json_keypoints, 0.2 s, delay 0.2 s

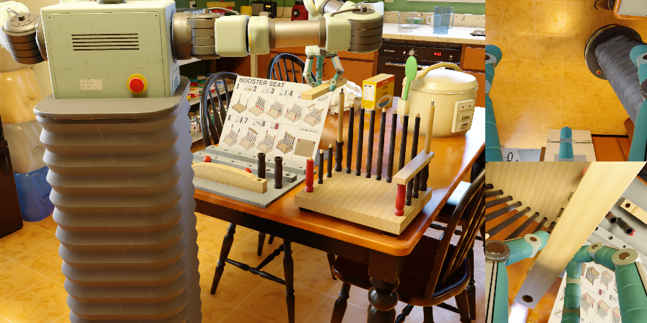R 284 -530 352, -5 -7 -100, 54 84 -8, 24, tips 0 -29 147, 6 14 140, -6 14 140. L 511 253 465, 0 0 -100, 0 -100 0, 142, tips 0 82 147, 71 -41 147, -71 -41 147. Base. Camera -1241 -329 712, 93 2 -36, 2 -100 -2
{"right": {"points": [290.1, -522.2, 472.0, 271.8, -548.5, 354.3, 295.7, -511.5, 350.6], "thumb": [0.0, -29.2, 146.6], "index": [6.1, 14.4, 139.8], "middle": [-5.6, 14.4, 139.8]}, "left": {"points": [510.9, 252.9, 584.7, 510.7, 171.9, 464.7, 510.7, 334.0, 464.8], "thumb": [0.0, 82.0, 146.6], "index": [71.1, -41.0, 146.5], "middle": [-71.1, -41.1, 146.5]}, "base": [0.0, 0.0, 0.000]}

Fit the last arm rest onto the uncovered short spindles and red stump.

{"right": {"points": [286.5, -528.9, 469.3, 270.4, -549.3, 351.3, 287.1, -525.4, 348.5], "thumb": [0.0, 2.7, 130.7], "index": [-8.3, -4.6, 126.2], "middle": [7.4, -5.5, 126.8]}, "left": {"points": [511.5, 253.2, 584.3, 511.4, 172.1, 464.3, 511.4, 334.2, 464.3]}}
